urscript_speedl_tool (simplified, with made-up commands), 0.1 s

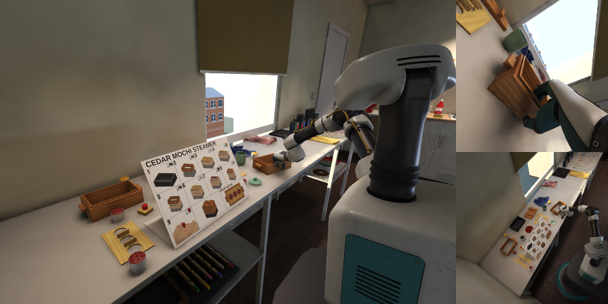R 309 482 1114, 19 85 49, -51 -34 79, 29, tips 15 25 125, 24 70 125, 6 69 126, -10 40 67, -22 39 60. Base. Camera 1399, 0 34 94, 100 -1 0

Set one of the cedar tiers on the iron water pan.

speedl(in_tool([0.000, 0.000, 0.000, 0.00, 0.00, 0.00]), a=5)
rq_move(202)
set_thumb([0.000, 0.015, 0.000])
set_index([0.000, -0.012, 0.000])
set_middle([0.000, -0.014, 0.000])
set_ring([0.000, 0.000, 0.000])
set_little([0.000, 0.000, 0.000])
set_base([0.000, 0.000, 0.00])
